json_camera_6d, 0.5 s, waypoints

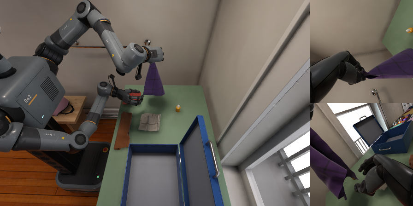R -94 -51 938, 86 -11 51, 44 67 -60, 38, tips 16 20 123, 26 74 125, 6 74 124, -15 74 121. L -9 -230 779, -17 -22 96, -97 19 -13, 0, tips 15 -39 124, 24 -50 125, 6 -47 124, -13 -48 121. Base. Camera 825, -2 -65 -76
{"right": {"position": [-0.094, -0.051, 0.938], "rotation": [0.274, -0.733, -0.622, 0.439, 0.671, -0.597], "gripper": 0.038, "thumb": [0.016, 0.020, 0.123], "index": [0.026, 0.074, 0.125], "middle": [0.006, 0.074, 0.124], "ring": [-0.015, 0.074, 0.121]}, "left": {"position": [-0.009, -0.230, 0.779], "rotation": [0.158, 0.956, 0.247, -0.973, 0.193, -0.125], "gripper": 0.000, "thumb": [0.015, -0.039, 0.124], "index": [0.024, -0.050, 0.125], "middle": [0.006, -0.047, 0.124], "ring": [-0.013, -0.048, 0.121]}, "base": [0.000, 0.000, 0.000]}

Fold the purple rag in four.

{"right": {"position": [-0.068, -0.053, 0.941], "rotation": [0.288, -0.733, -0.616, 0.440, 0.673, -0.595], "gripper": 0.037, "thumb": [0.017, 0.020, 0.123], "index": [0.026, 0.073, 0.125], "middle": [0.006, 0.073, 0.124], "ring": [-0.015, 0.073, 0.121]}, "left": {"position": [-0.009, -0.230, 0.780], "rotation": [0.158, 0.958, 0.239, -0.973, 0.192, -0.127], "gripper": 0.001, "thumb": [0.019, -0.058, 0.118], "index": [0.023, -0.038, 0.120], "middle": [0.006, -0.043, 0.122], "ring": [-0.012, -0.048, 0.120]}, "base": [0.000, 0.000, 0.000]}
